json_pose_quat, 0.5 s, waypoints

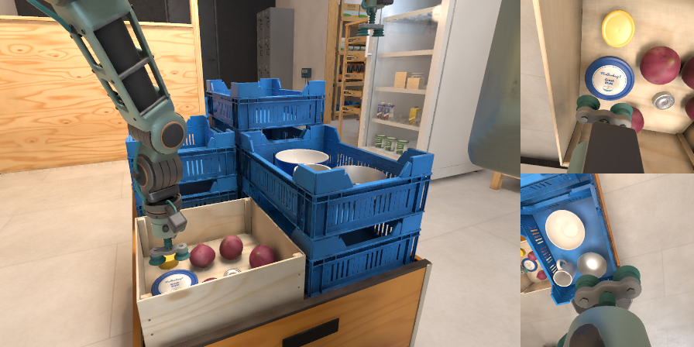R 624 -215 895, 0 0 -100, 0 -100 0, 40. L 532 323 460, 0 1 -100, -8 -100 -1, 40. Camera 4 342 816, 87 -36 -33, -39 -92 -1
{"right": {"position": [0.624, -0.215, 0.895], "rotation": [0.000, -1.000, 0.000, 0.000], "gripper": 0.040}, "left": {"position": [0.532, 0.323, 0.460], "rotation": [0.004, -0.999, 0.040, 0.002], "gripper": 0.040}}

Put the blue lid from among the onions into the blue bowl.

{"left": {"position": [0.537, 0.320, 0.393]}}
